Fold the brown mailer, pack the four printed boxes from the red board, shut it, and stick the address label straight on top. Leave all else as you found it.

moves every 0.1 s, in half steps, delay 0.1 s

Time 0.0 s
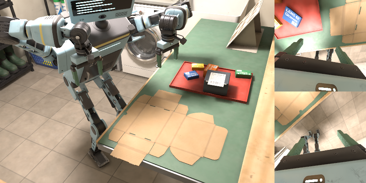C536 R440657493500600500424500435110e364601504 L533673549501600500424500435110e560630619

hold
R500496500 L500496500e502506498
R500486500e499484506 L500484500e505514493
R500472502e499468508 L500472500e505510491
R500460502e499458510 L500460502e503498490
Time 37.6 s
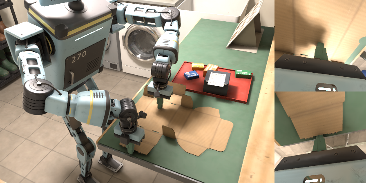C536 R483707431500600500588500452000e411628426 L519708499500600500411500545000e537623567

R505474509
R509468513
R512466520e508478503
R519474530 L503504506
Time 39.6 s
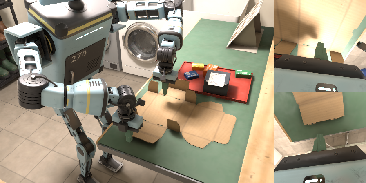C536 R477694434500600500588500452000e401620423 L528693516500600500411500545000e543612589

R420460545e433472486 L505396509e493446521
R429464552 L500402502e492450513
R458478535 L500440500e494468503
R486494512 L502482500e498492500
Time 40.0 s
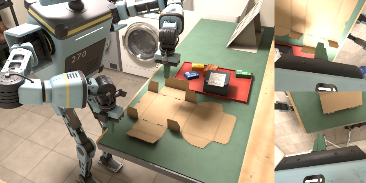C536 R461685444501600500588499452000e389616420 L529671518500600499411500545000e541602592

Le500502498
L502500498
hold
hold
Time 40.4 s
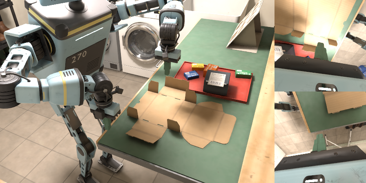C536 R461686444500600500588500452000e389616420 L529671518500600500411500545000e541602592

L536508522
L571516547500502500500
L586518558
L584518556500502500500e501512559
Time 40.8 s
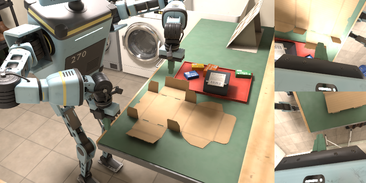C536 R461686444500600500588500452000e389616420 L539673524500600500411500546000e542606602

L582518554
R505502495 L579520550500502498500
R530508469 L560538539
R557514440500502500500 L535556524
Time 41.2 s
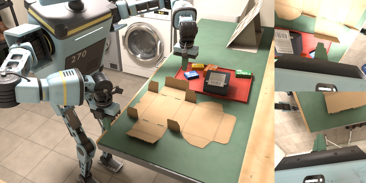C536 R462686443500600500588500452000e391616421 L556677536500600500412500547000e542610610

R571518426500504500500 L517570510500500500500e504526496
R567516429500504500500e557510511 L504572500e503522490
R539508456 L497566494
L492554485
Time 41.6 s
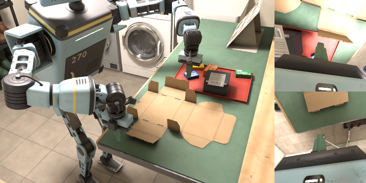C536 R476689428500600501587501450000e402619423 L560692538500600500412500547000e543616609

R500502500 L481536472
L476514461
L475504457
L475504455
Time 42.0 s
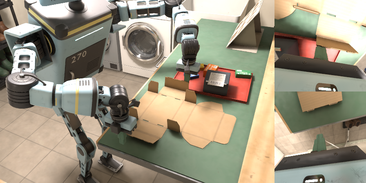C536 R476690427500600501587500450000e402619423 L556699531500600500412500547000e544618601

L475506455e499498456
L477506459
L485506474
hold
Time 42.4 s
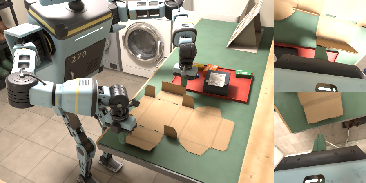C536 R476690427500600500587500450000e402619423 L551699522500600500412500547000e544618593

hold
hold
hold
R527526497 L489512525
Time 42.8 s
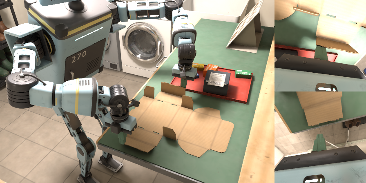C536 R476690427500600500587500450000e402619423 L551699522500600500412500547000e544618593

R547554495 L478522548
R536562500 L470534551
R518552502 L466534534
R504530502 L474530517
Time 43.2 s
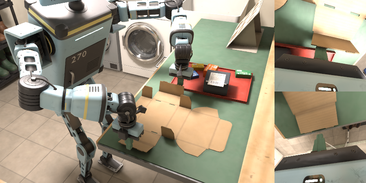C536 R484701427500600501587500450000e410626425 L545705531500600500412500547000e544620601

R500510502 L483528504
R504500504 L489518493
R507500509 L488506480500502500500e499498474
R507500513 L485502474
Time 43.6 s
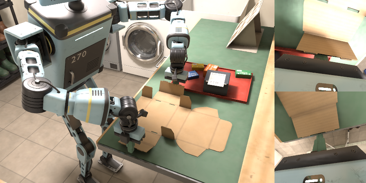C536 R484702429500600500587500450000e411626426 L542708529500600500412500548000e544621599

R507498511 L487502474
R512488520 L492502485
R519478530500500500500
R525478543
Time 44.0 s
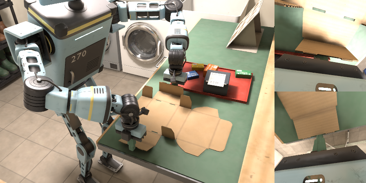C536 R486699431500600499586500449000e413625427 L541708527501600501412500548000e544621596

R527488547e529488511
R525510543 L495502491
R522532537
R514548522
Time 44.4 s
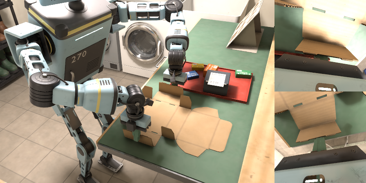C536 R491698440500600500586500450000e418624429 L540708527501600501412500548000e544622596

R504566504
R502544498
R503518506
R508508515
